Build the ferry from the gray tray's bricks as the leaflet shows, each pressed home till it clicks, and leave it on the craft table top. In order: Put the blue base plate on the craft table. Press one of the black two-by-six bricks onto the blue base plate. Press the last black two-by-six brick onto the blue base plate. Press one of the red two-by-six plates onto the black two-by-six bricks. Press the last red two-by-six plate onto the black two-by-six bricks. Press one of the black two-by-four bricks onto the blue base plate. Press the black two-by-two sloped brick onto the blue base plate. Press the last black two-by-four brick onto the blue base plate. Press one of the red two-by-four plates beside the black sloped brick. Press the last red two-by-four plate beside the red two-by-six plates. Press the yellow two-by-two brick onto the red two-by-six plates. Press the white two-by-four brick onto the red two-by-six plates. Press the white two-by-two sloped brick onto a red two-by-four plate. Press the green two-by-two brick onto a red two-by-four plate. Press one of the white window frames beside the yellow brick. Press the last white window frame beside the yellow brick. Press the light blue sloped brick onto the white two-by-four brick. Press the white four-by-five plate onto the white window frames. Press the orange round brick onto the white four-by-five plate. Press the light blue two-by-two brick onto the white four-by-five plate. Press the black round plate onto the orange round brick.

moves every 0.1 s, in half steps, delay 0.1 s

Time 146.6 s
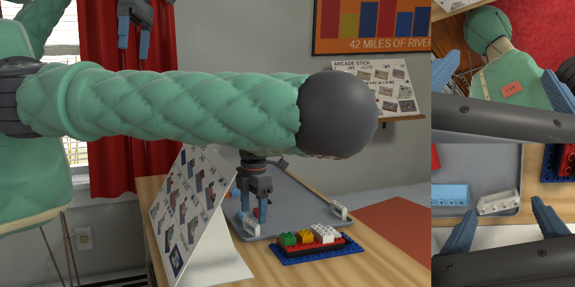C515 R524616496500600500547500412074e536523373 L450505501491597476479474406110e383423609

hold
hold
R501516497e516498540
R501530497
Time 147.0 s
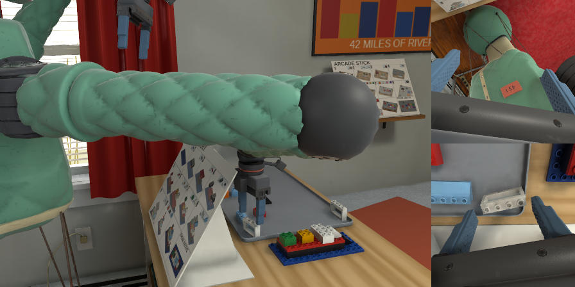C515 R524616497500600500548500412074e536522374 L450505501491597476479474406110e382423609

R501530497
R499522496
R499514496
R501510497500500500460
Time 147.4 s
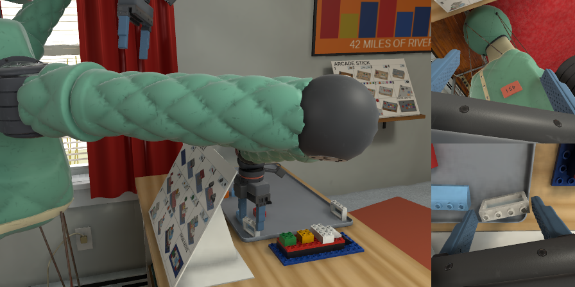C515 R524622497500600500548500412074e537524375 L450505501491597476479474406110e382423609

R501504497500500500460
R501502497500500500460
R501502497502500499490
R501500497502500499490
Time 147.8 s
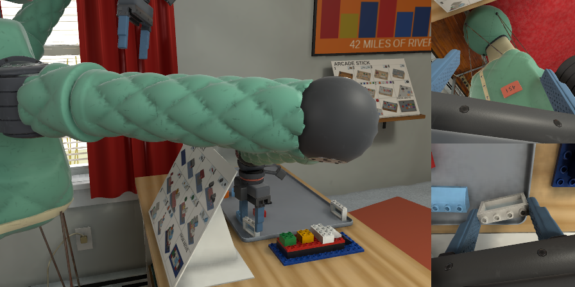C515 R524622497500600500548500412063e537524375 L450505501491597476479474406110e382423609

R499494496500500500490
R499486496
R499476498
R501468497500498500500
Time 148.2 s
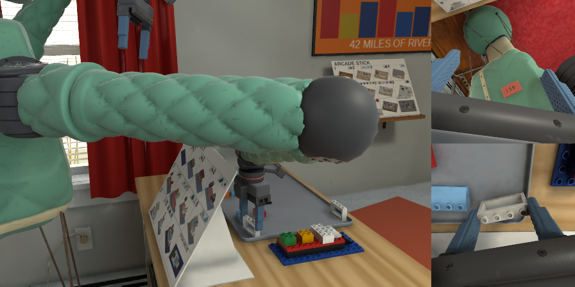C515 R524620497500600500548500412063e537523375 L450505501491597476479474406110e382423609

R510460489500490500500
R520458480500478500500
R534458468500460500500e498476497
R548462459500446500500
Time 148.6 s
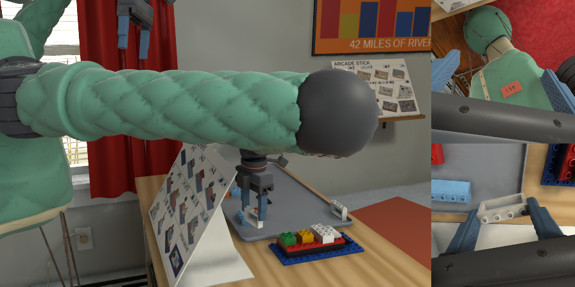C515 R527611494500600500558500418063e534520369 L450505501491597476479474406110e382423609

R554476455500438500500
R556492454500438500500
R556502454500438500500
R554504455500438500500e500498500
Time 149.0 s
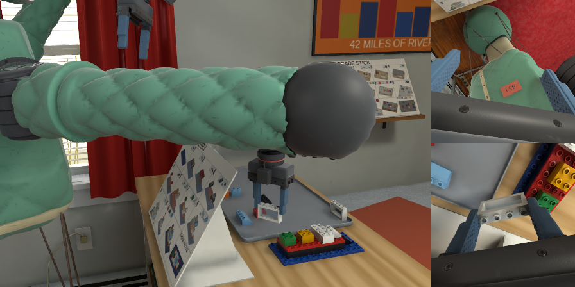C515 R538607486500600500587500451063e529519359 L450505501491597476479474406110e382424609

R553502453500438500500e501494502
R556502454499438498500e503498505
R556500454500438500500e504496507
R553504456500440500500
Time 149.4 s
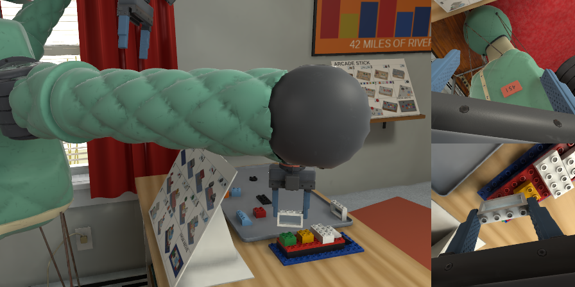C515 R550607476500600500600500495063e524519352 L450505501491597476479474406110e382423609

R541506464502454499500
R527512475500468500500
R513510487500484500500
hold
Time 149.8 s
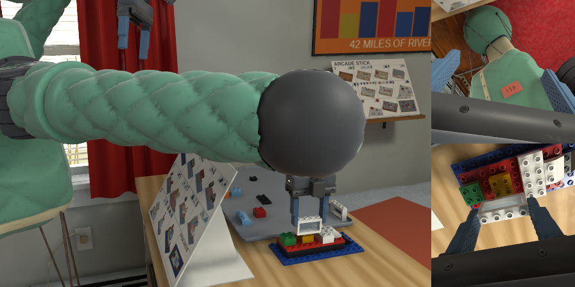C515 R558608470499600500597501526063e522520350 L450505501491597476479474406110e382423609

R499502496
hold
hold
hold
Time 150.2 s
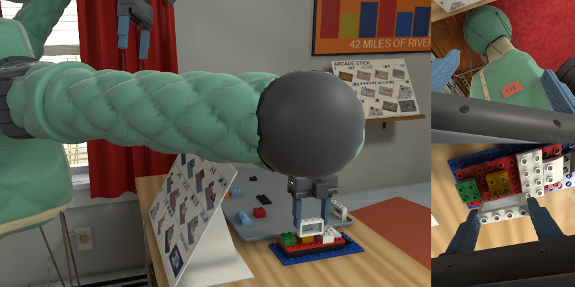C515 R558608470500600500597500526063e522520349 L450505501491597476479474406110e382423609

hold
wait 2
R498506494
R497512492499500498500
R498522494
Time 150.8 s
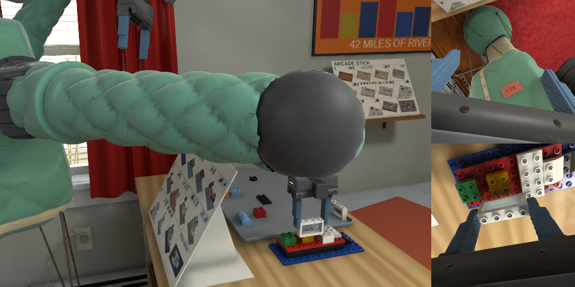C515 R558609470500600500597500526063e522520349 L450505501491597476479474406110e382423609

R498528497
R501524497
R502516499
R500510500
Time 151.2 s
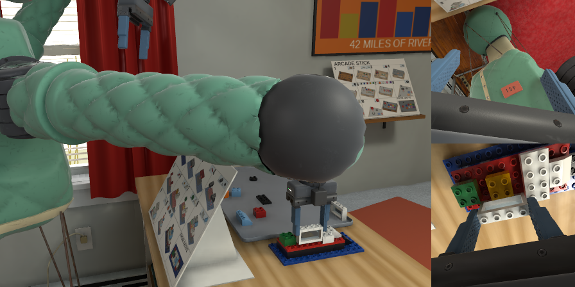C515 R558614469500600499597500526063e523521350 L450505501491597476479474406110e382423609

R499508498
R498510497
R499512496
R499516496
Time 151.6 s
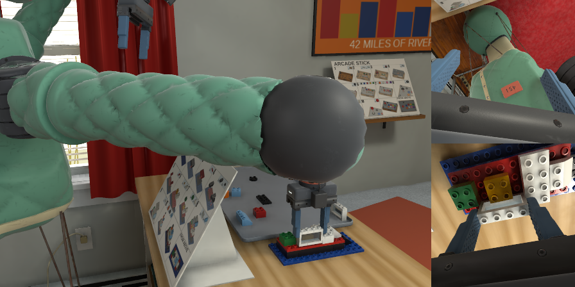C515 R558615470501600499597499526063e523522351 L450505501491597476479474406110e382423609

R499520496
hold
hold
R499508496
R499502496
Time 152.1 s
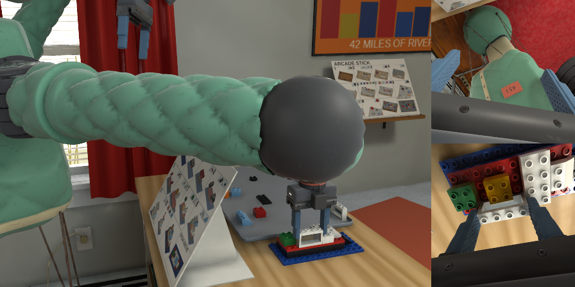C515 R558615470501600500597500526063e523522351 L450505501491597476479474406110e383423609

hold
hold
R498500497
hold
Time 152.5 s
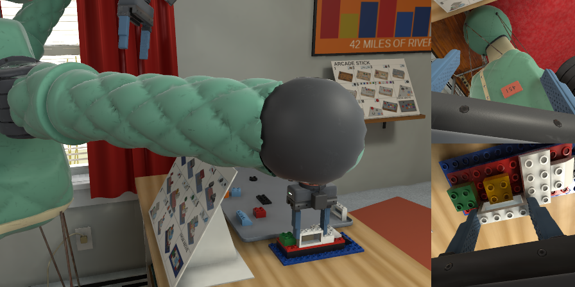C515 R558615470500600500597500526063e523522350 L450505501491597476479474406110e382423609

hold
hold
R501500497
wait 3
R501500497500500500510
R501500497500500500509
hold
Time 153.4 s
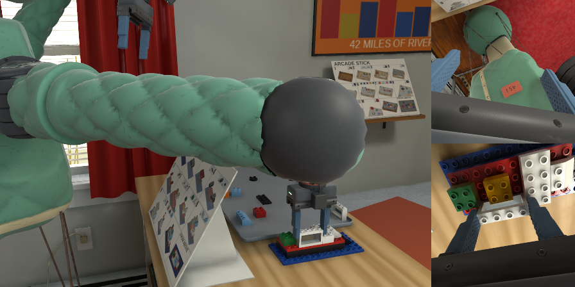C515 R558615470500600499597500526063e523522351 L450505501491597476479474406110e382423609

hold
hold
hold
hold
hold
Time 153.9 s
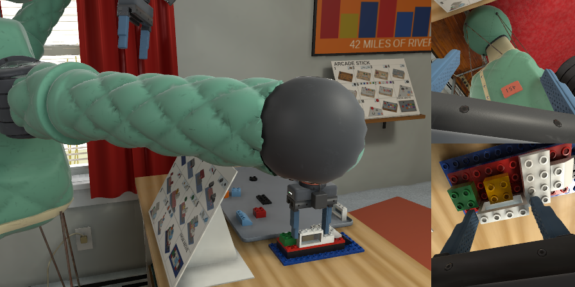C515 R558615470500600499597500526072e523522351 L450505501491597476479474406110e382423609

R499498498
R499492498
R499484496503500501500e520488530 Le501526528
R499474496
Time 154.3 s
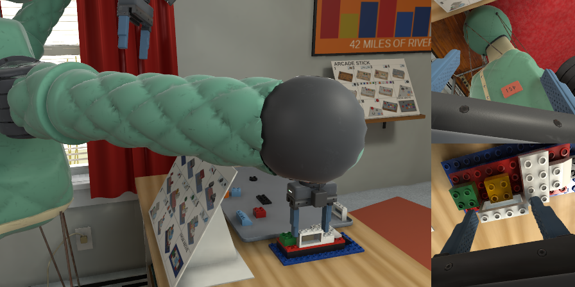C515 R558613470500600500597500526072e523521350 L450505501491597476479474406110e382423609

R506470506500498500460
R515476523500498500460
R533484547500500500460
R553490578500500500475
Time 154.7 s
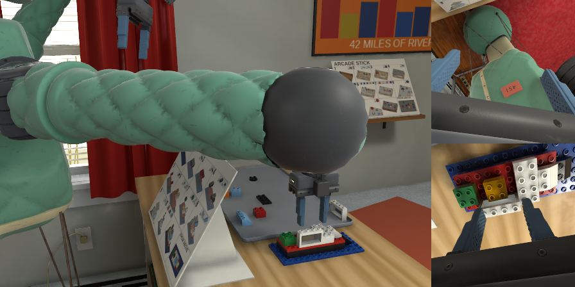C515 R562607475500600500596500526032e526519355 L450505501491597476479474406110e382424609

R562498595e575482640
R566504600
R567506599
R564510597502498499500
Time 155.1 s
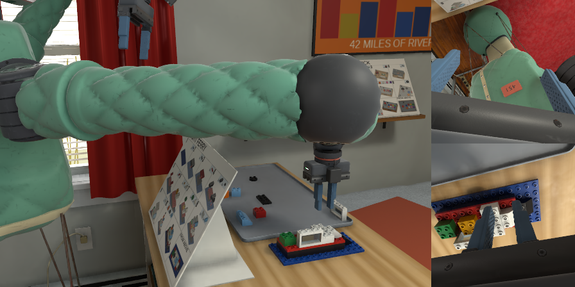C515 R576608497500600500596500527025e537517377 L450505502491597476479474406110e382424609

R564518597e550506654
R565522596
R558528584
R541538559
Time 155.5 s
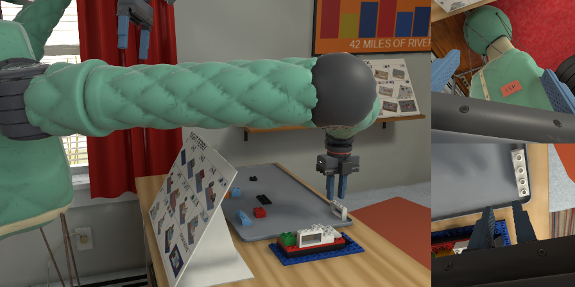C515 R589612517499600500596501527025e545518400 L450505501491597476479474406110e382424609

R525532534
R509518511
hold
hold
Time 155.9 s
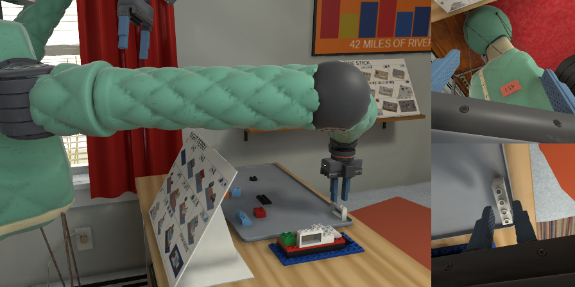C515 R592616522500600500596500528025e546520406 L450505501491597476479474406110e382424609

hold
R501516497
R501530497500498500500
R499530496
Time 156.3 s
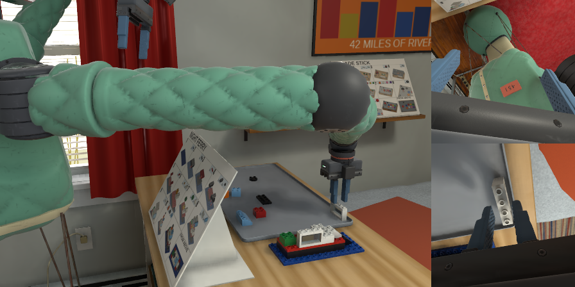C515 R592618522500600500596500528025e546521407 L450505501491597476479474406110e382424609

R498522494
R499514496
R499508496500500500475
hold
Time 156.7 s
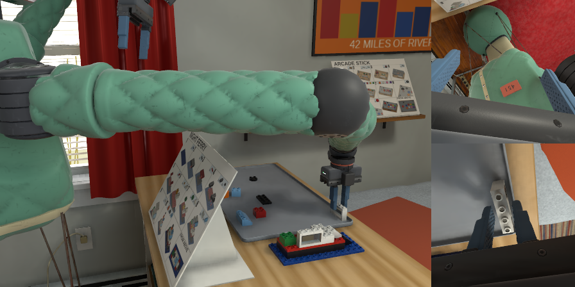C515 R592622522500600500596500528025e546523407 L450505501491597476479474406110e382424609

hold
R501502497
hold
hold
R499500496
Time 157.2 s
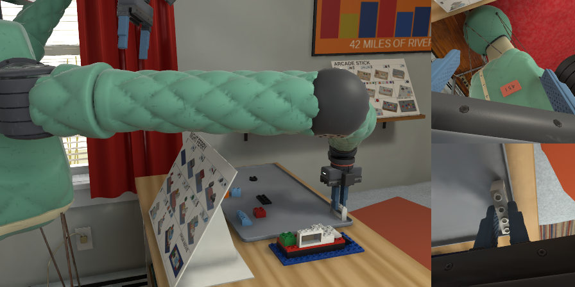C515 R592622522500600500596500528015e546523407 L450505501491597476479474406110e382424609

R499488496
R497472495500502500500
R490462488500512500500
R480462477500524500500e502484513
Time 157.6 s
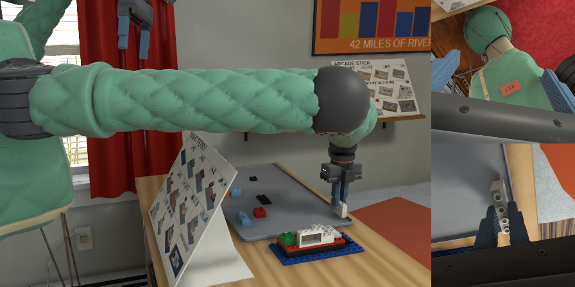C515 R591617521500600500597500525015e546521405 L450505501491597476479474406110e382424609

R468466461500540500500
R456470447500554500500
R449476440500562500500
R449476440500562500500
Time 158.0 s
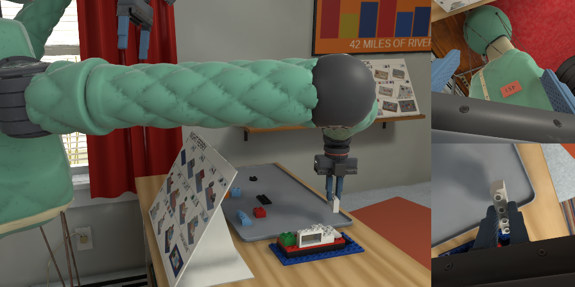C515 R583610512501600500599499489015e543517393 L450505501491597476479474406110e382423609

R449478440499564503500e493492478
R449484440499564503500e492490477
R449484440498564501500
R449486440500562500500
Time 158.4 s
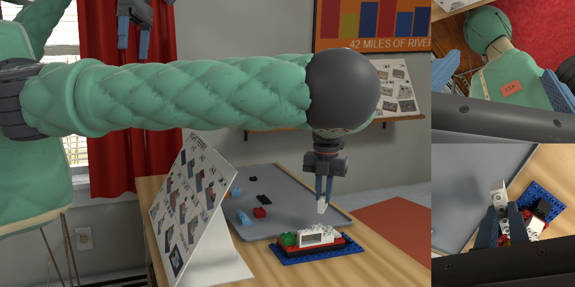C515 R572606500500600500584500445015e538515379 L450505501491597476479474406110e382424609

R449490440500562500500
R449492440500562500500
R449494440499562503500
R451496444499560503500e491500482
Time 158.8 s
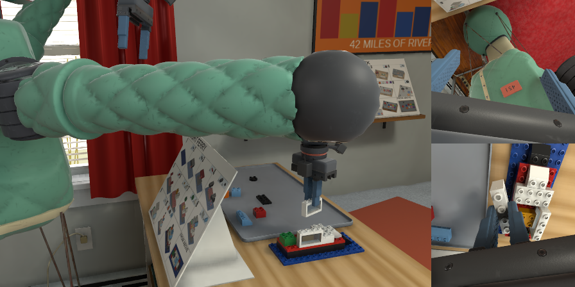C515 R561604488500600500550500414015e532516365 L450505501491597476479474406110e382424609

R460502454500548500500e497498495
R473510470500532500500
R486524483
R496534493500506500500
